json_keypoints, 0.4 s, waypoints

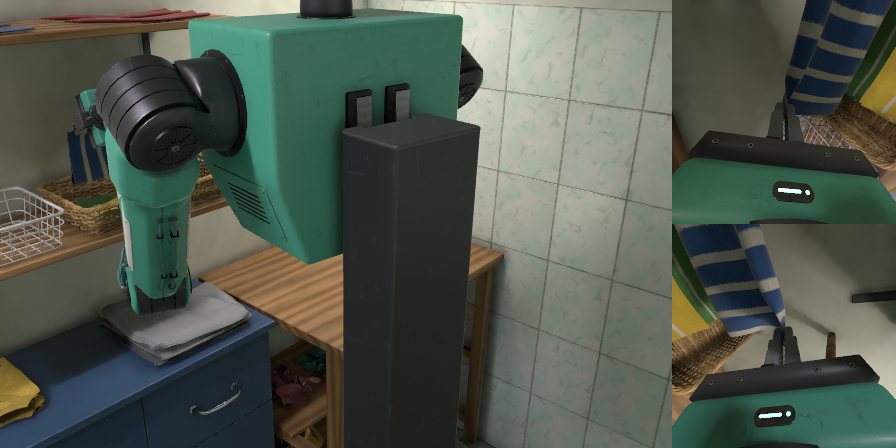R 784 -137 561, 92 14 -36, 36 5 93, 4. L 743 141 558, 92 14 -37, -36 -6 -93, 4. Base. Camera -670 556 894, 73 -57 -38, -62 -78 0
{"right": {"points": [673.6, -154.4, 604.3, 780.1, -137.8, 550.1, 788.5, -136.7, 572.3]}, "left": {"points": [633.0, 123.9, 601.5, 739.1, 139.9, 546.6, 747.7, 141.4, 568.6]}, "base": [0.0, 0.0, 0.000]}

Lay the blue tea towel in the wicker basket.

{"right": {"points": [740.4, -144.2, 576.6, 843.3, -128.3, 516.0, 851.8, -127.2, 534.1]}, "left": {"points": [699.5, 134.0, 574.6, 801.9, 149.1, 513.0, 810.5, 150.6, 531.0]}, "base": [0.1, 0.1, 0.000]}
